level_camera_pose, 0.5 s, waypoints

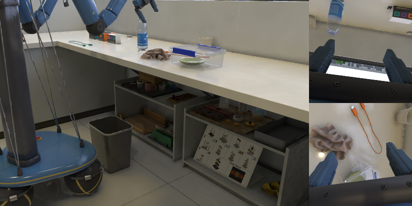R -26 96 1792, 44 83 35, 65 -56 52, 94. L -427 46 2064, 69 56 46, -55 0 83, 94. Base. Camera 1091, 0 33 94, 100 0 0
R493524698544583535565444552094 L393512766569556546445500583094 B500500500

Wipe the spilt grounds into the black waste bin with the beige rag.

R494525697544583535564444552094 L394511766569556546444500583094 B500499500
